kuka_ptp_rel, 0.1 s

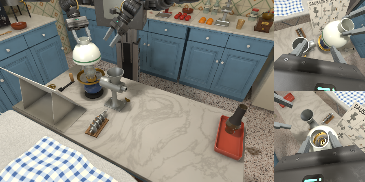R joints 103 32 -83 118 -66 -11 -49, 550 -65 377, 45 48 -75, 73 -68 0, 57. L joints 113 34 -97 119 -53 -6 -51, 549 77 386, 43 -50 -75, -76 -65 0, 80. Torso joints 796. Camera 1358 401 778, -74 -16 -65, -22 98 1

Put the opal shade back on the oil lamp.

R: PTP_REL {A1 -0.72, A2 0.09, A3 -0.24, A4 0.22, A5 0.31, A6 -0.77, A7 -0.29}
R: GRIP(48.6)
